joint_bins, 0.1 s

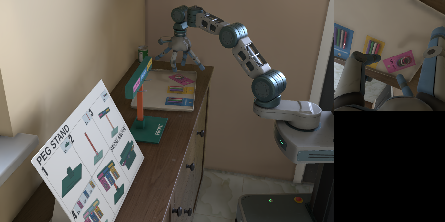R joints 13 32 41 49 -9 90 87, 576 -370 101, 0 0 -100, -53 -85 0, 66, tips 0 -42 157, 124 0 138, 0 43 157, -124 0 138. Torso joints 493. Base. Camera 753 1567 931, -5 -87 -49, -100 5 2

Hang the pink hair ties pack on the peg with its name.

137 119 133 123 136 129 134 105 128 128 128 128 128 128 128 128 128 128 128 128 128 128 128 128
